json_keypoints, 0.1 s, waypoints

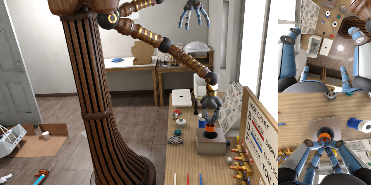R 653 -379 211, -1 0 -100, 91 42 -1, 7, tips 0 -14 178, 13 0 179, 0 13 179, -13 0 179. L 675 57 755, 2 -2 -100, -65 -76 0, 195, tips 0 110 179, 110 0 179, 0 -110 179, -110 0 179. Base. Camera 201 -1575 952, 2 92 -38, 99 -6 -10
{"right": {"points": [653.6, -378.3, 330.7, 640.5, -384.3, 210.8, 664.8, -372.9, 210.6], "thumb": [0.0, -13.8, 178.4], "index": [13.1, -0.2, 178.7], "middle": [-0.1, 12.6, 178.6], "ring": [-13.1, -0.4, 178.9]}, "left": {"points": [672.1, 59.9, 874.6, 604.9, -24.7, 754.9, 744.9, 139.0, 754.4], "thumb": [0.0, 109.8, 178.8], "index": [109.9, 0.0, 178.8], "middle": [0.0, -109.9, 178.8], "ring": [-109.9, -0.1, 178.8]}, "base": [0.0, 0.0, 0.000]}

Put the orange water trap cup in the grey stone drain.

{"right": {"points": [658.7, -375.8, 318.1, 649.9, -380.3, 198.1, 668.0, -371.8, 198.2], "thumb": [0.0, -7.4, 174.9], "index": [1.0, -0.1, 171.6], "middle": [0.0, 0.6, 172.4], "ring": [-0.8, -0.2, 171.7]}, "left": {"points": [671.5, 59.5, 874.7, 604.4, -25.0, 754.9, 744.3, 138.7, 754.7]}, "base": [0.6, -0.1, 0.000]}
